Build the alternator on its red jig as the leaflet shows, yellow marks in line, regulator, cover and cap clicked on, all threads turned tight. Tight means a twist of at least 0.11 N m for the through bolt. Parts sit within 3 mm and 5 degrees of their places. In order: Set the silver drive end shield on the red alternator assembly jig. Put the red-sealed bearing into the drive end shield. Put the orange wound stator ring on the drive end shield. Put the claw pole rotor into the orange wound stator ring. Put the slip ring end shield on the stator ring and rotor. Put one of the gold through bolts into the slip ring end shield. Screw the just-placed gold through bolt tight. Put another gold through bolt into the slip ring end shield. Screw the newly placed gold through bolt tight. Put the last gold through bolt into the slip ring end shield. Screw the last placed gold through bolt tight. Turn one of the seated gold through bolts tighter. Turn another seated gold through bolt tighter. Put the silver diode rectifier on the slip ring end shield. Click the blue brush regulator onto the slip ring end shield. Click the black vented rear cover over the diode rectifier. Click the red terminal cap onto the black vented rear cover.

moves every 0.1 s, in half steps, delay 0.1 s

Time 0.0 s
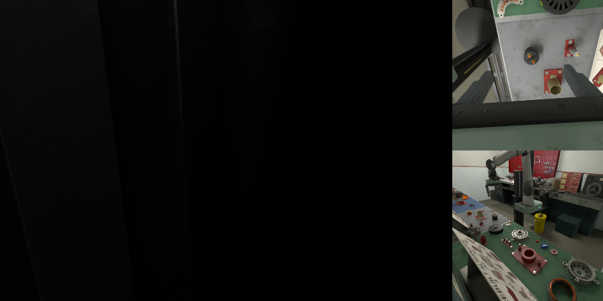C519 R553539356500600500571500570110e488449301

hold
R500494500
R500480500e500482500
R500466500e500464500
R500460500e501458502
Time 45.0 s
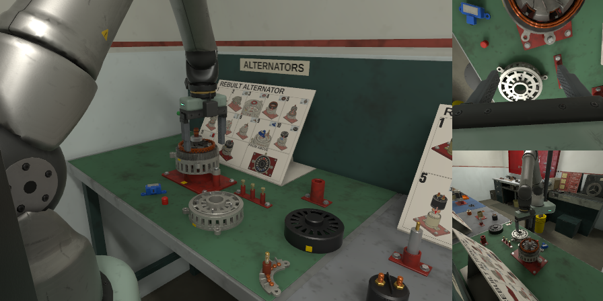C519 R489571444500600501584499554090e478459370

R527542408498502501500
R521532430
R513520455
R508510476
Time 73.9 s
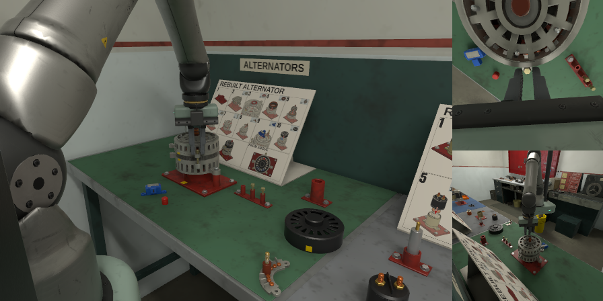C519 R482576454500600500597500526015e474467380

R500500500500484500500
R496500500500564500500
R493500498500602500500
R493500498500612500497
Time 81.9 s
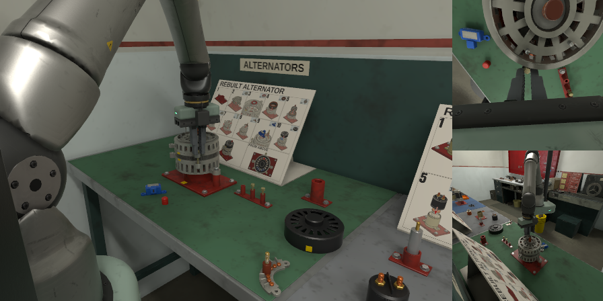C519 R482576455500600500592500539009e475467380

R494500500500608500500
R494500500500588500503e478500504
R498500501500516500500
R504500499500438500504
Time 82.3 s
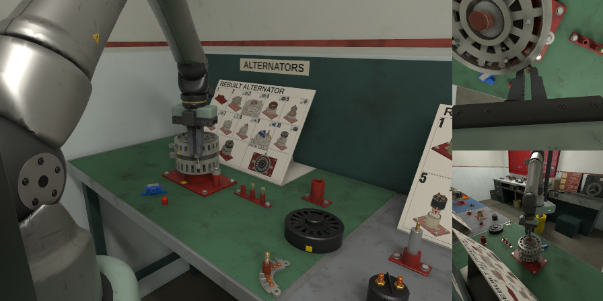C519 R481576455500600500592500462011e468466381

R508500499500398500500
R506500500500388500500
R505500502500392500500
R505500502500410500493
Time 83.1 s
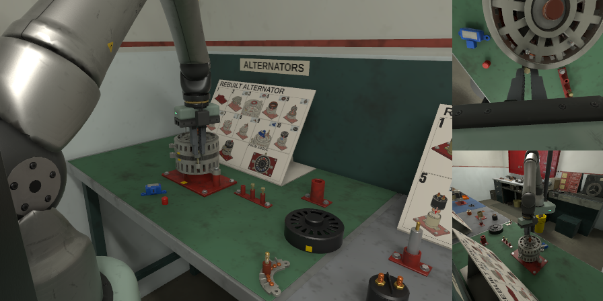C519 R482576454500600500596500529009e473467380

R492500501500610500500
R494498502500590500503
R498498501500514500500
R504498499501436502506
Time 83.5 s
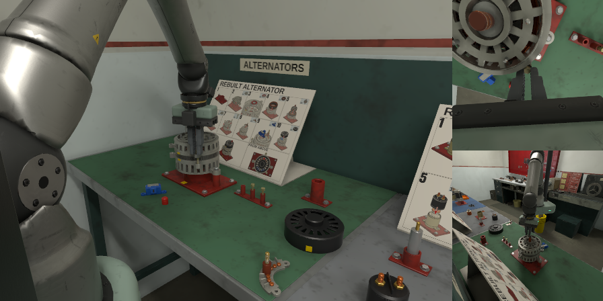C519 R481576455500600500592500461012e467466381

R508500499501398502500
R509502501500388500500
R505502502500392500500e543508494
R505500502500412500493
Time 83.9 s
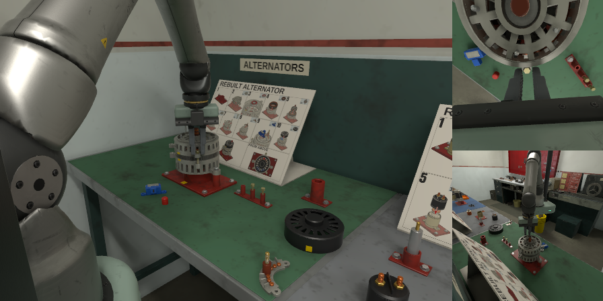C519 R482576454500600500597500526015e474467380

R502498499500484500500
R495500498500562500500
R493500498500602500500
R492500501500612500500
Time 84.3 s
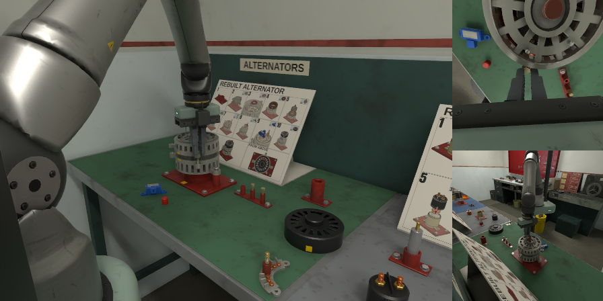C519 R483576454500600500592500539009e476467380

R492500501500608500497
R494500502500590500500
R498500501500516500503
R504500500500436500506
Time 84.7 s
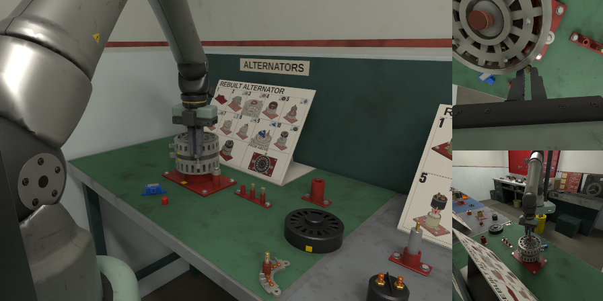C519 R481576454500600500592500461009e467466381

R508500499500398500500
R506500500500388500500
R507500502500392500500e544508492
R505500502500410500493
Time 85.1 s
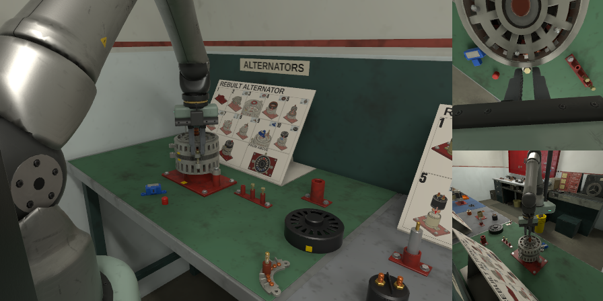C519 R482576454500600500593500536015e476467380

R503500501500484500500
R496500500500564500500
R493500498500602500500
R491500499500610500500
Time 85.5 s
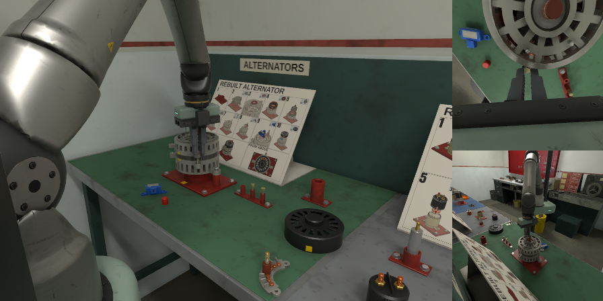C519 R483576454500600500592500539009e476467380

R494500500500600500497
R494500502500580500500
R496500501500546500500
hold
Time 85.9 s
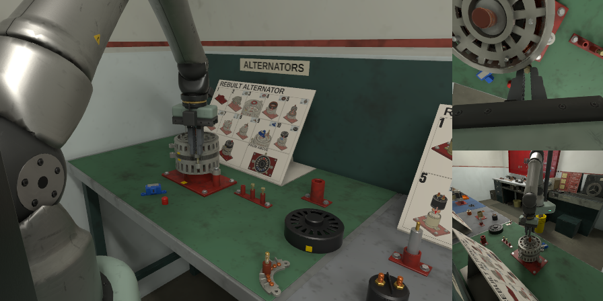C519 R481576454500600500593500462009e467466381

hold
R502500499500466500503
R504500500500430500506
R506500500500406500500
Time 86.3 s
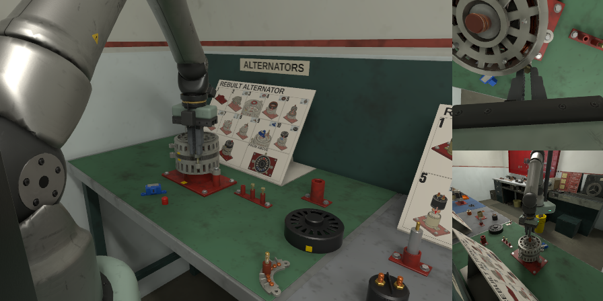C519 R481576454500600500595500469012e468466381

R506500500500392500500
R507500502500392500500
R507500502500412500493e538508494
R502500499500486500500
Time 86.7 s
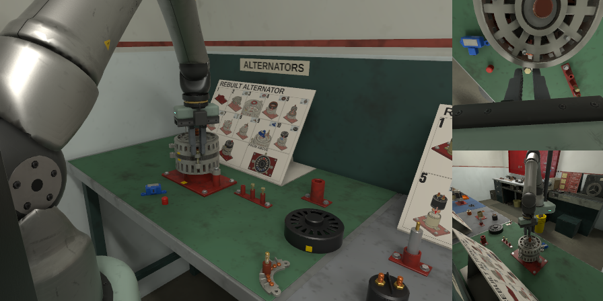C519 R483576455500600500585500552015e478467379

R497500499500564500500
R493500498500602500500
R493500498500612500500
R492500501500608500497
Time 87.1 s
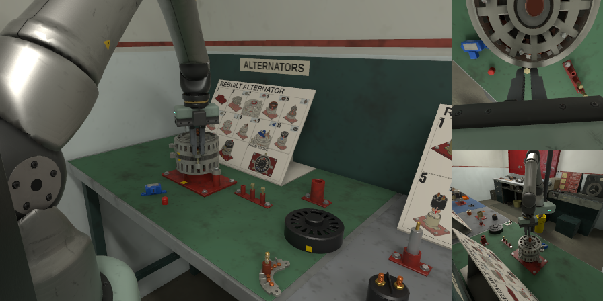C519 R482576454500600500598500518009e474467380

R494498502500588500500
R498498501500514500503
R504498499500438500506
R508500499500400500500
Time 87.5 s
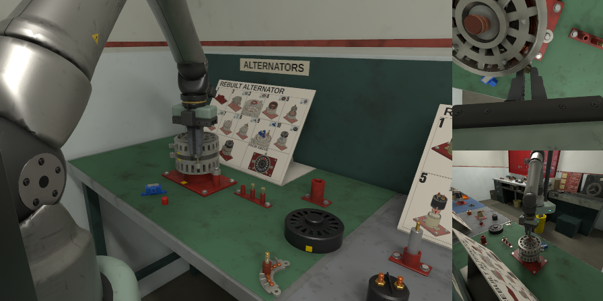C519 R481576455500600500594500466012e468466381

R509502501500388500500
R505500502500390500500
R505500502500410500493
R500500500500486500500
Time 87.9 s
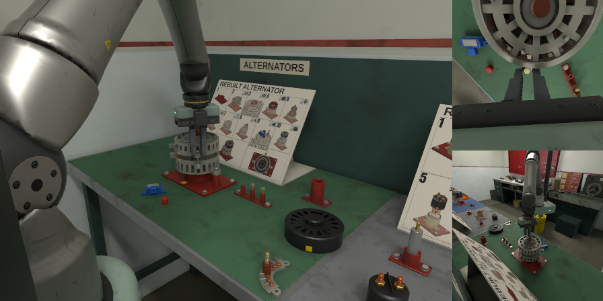C519 R483576455500600500585500552015e477467380

R497500497500564500500
R493500498500600500500e472494504
R494500500500610500500
R492500501500608500500
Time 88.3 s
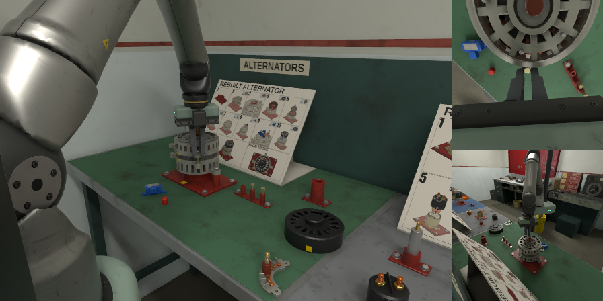C519 R482576454500600500598500518010e473466380

R494500502500590500500
R498500501500514500500
R504500500500436500505
R506500500501398502500
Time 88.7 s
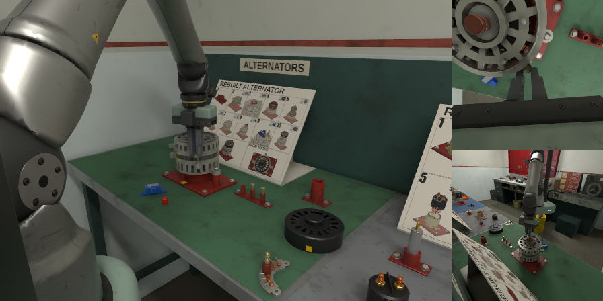C519 R481576454500600500594500466010e468466381

R506500500500388500500
R507500502500392500500
R505500502500412500492
R502500499500486500500
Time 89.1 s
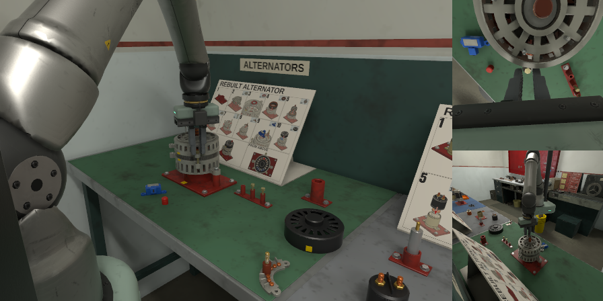C519 R482576455500600500589500545015e476467380

R495500498500562500500
R493500498500600500500
R493500498500612500500e468494506
R492500501500610500500
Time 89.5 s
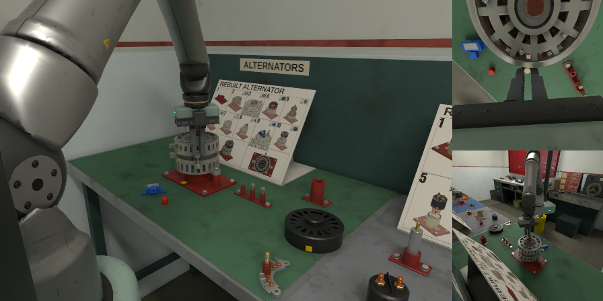C519 R482576454500600500598500519010e473466380

R494500502500590500500
R498500501500514500500
R504500499500436500505
R506500500500398500500
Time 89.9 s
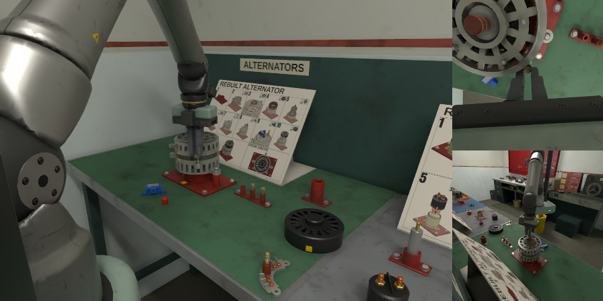C519 R481576454500600500594500466010e468466381

R507500502500388500500
R507500502500392500500
R505498502500412500492
R500498500500484500500
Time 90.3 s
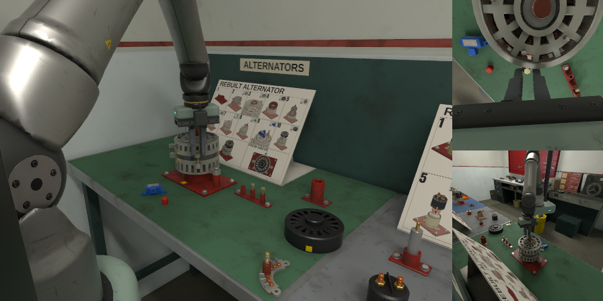C519 R483576455500600500586500552015e477467380

R497500499500562500500
R493500498500602500500
R493500498500612500500
R494500500500608500500
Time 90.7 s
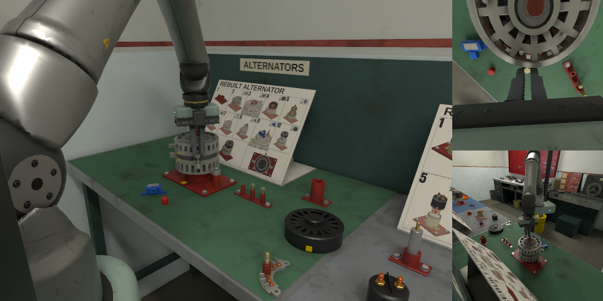C519 R482576454500600500598500518009e473466380

R494500500500590500503e476500505
R498500501500516500500
R504500499500436500503
R508500499500398500500
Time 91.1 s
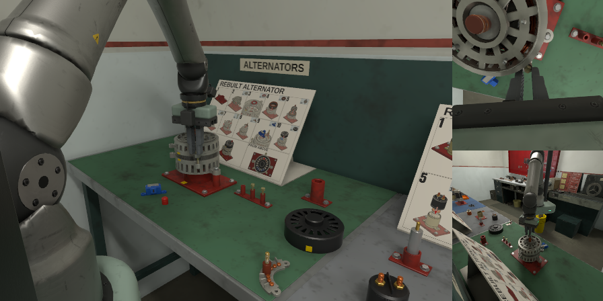C519 R481576454500600500594500466012e468466381

R508502499500388500500
R505500502500392500500
R506500504500412500493
R501500502500484500500
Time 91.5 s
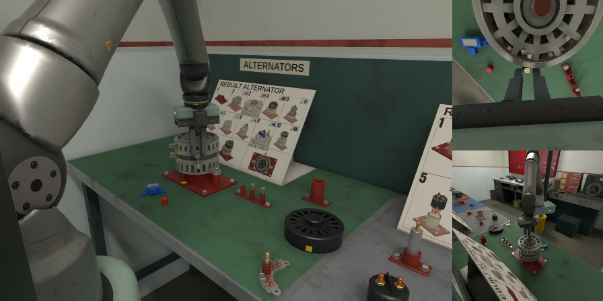C519 R483576454500600500589500545015e476467380

R497500499500562500500
R493500498500602500500
R493500498500614500497
R494500500500610500500
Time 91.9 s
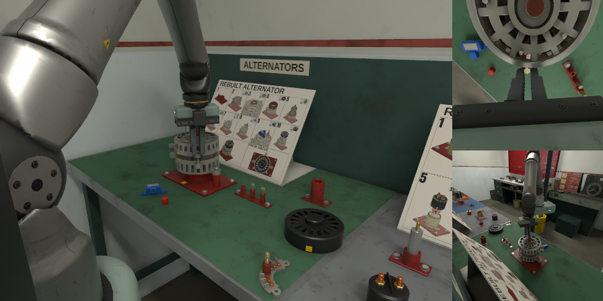C519 R482576454500600500598500518009e473466380

R494500500500588500503
R498500501500514500500
R504500499500436500506
R508500499500398500500e544504492
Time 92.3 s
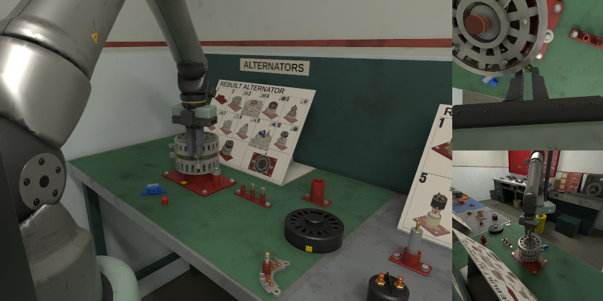C519 R481576454500600500594500466012e467466381

R506500500500388500500
R507500502500392500500
R505500502500412500493
R501500502500486500500
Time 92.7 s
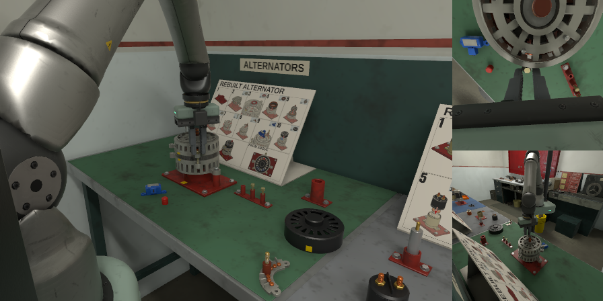C519 R483576454500600500589500545015e476467380

R496500500500562500500
R493500498500600500500
R491500499501612502497
R492500501500610500500
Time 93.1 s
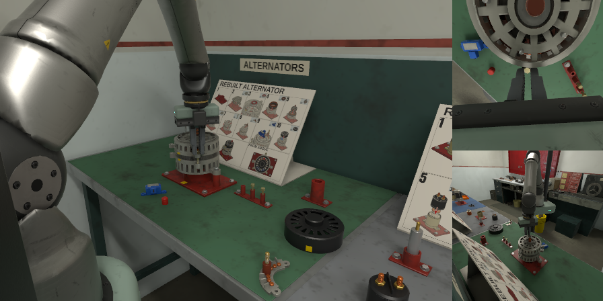C519 R482576454500600500600500508009e471466380

R494500502500590500503
R498500501500514500500
R504500499500436500503
R506500500500398500500
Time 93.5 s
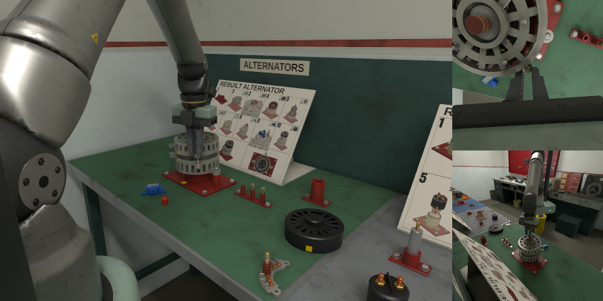C519 R481576454500600500597500474015e469466381

R508500499500390500500
R507500502500402500500
R505500502500422500500
R503500501500454500500
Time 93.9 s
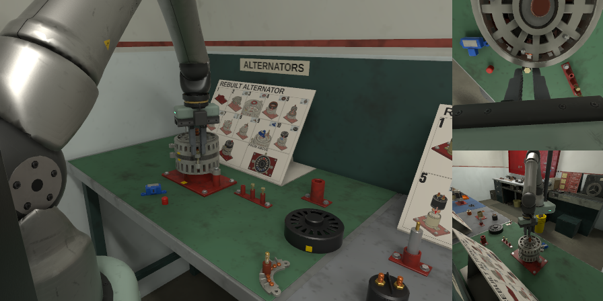C519 R483576455500600500588500548015e476467380

hold
hold
hold
R497500499500534500493e496498501
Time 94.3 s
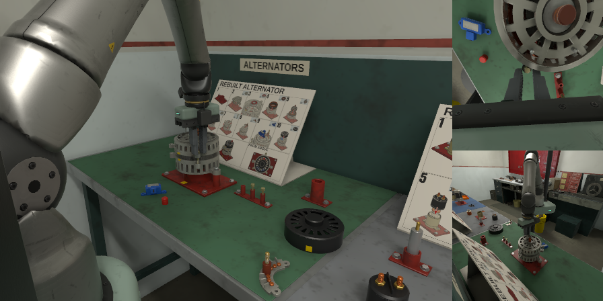C519 R483576455500600500580500559015e477467379

R495500498500570500500
R493500498500592500500
R493500498500606500500
R492500501501608502497
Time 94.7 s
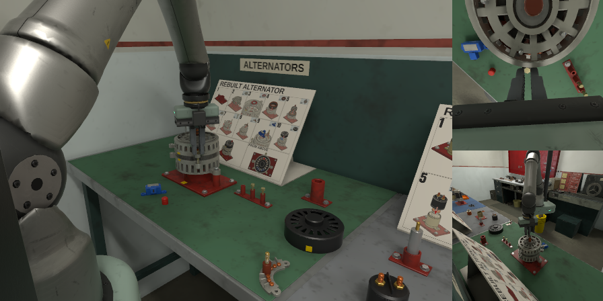C519 R482576454500600500598500518009e473466380

R494500502501590502500
R498500501498514501503
R504500499500436500506
R506500500500398500500
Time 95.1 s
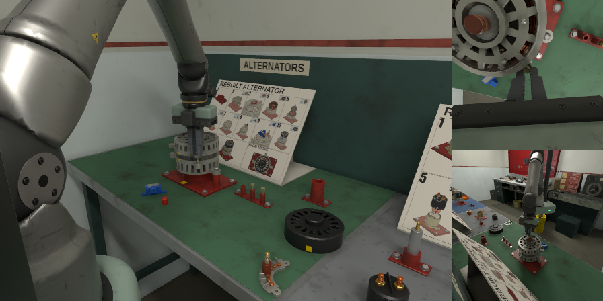C519 R481576454500600500594500466012e468466381

R509498501500388500500
R508500503500390500500
R505500502500410500493
R500500500500486500500
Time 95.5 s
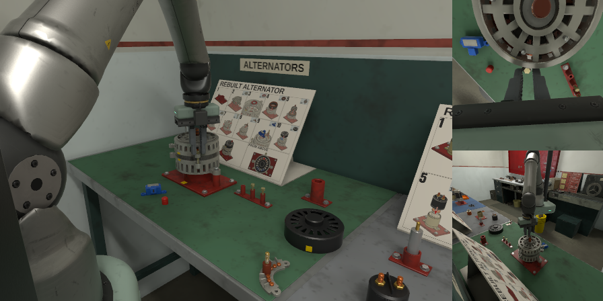C519 R483576455500600500585500552015e477467380

R497500497500564500500
R493500498500602500500
R493500498500612500497e468496506
R492500501500608500500
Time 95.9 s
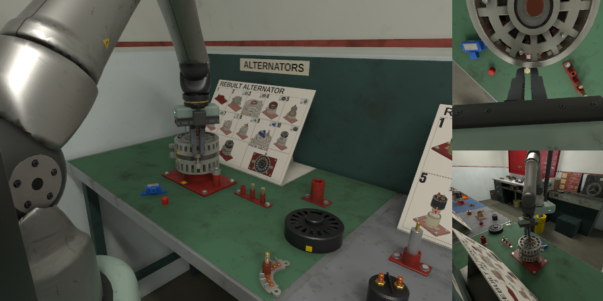C519 R482576454500600500598500518009e473466380

R494500500500588500503
R498500501500514500500
R504500499500438500503
R506500500500400500500
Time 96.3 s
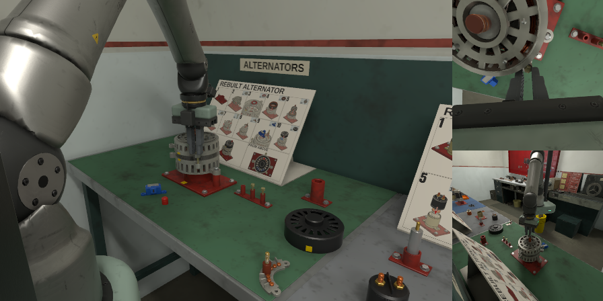C519 R481576454500600500597500474015e470466381

R509500501500388500500
R507500502500390500500
R505500502500410500493
R500500500500486500500
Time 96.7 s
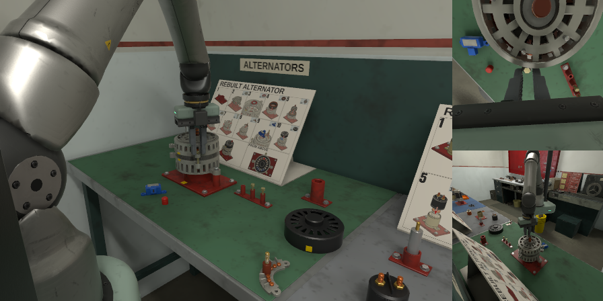C519 R483576455500600500589500545015e476467380

R497500499500564500500
R493500498500602500500
R493500498500612500500
R492500501500608500497
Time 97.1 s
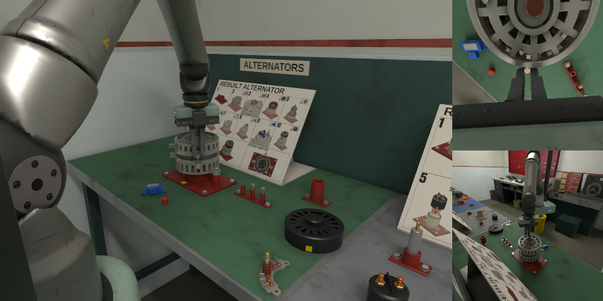C519 R482576454500600500598500518009e473466380

R494500500500588500500
R498500501501514502503e504500500
R504500499501438502506
R506500500500398500500
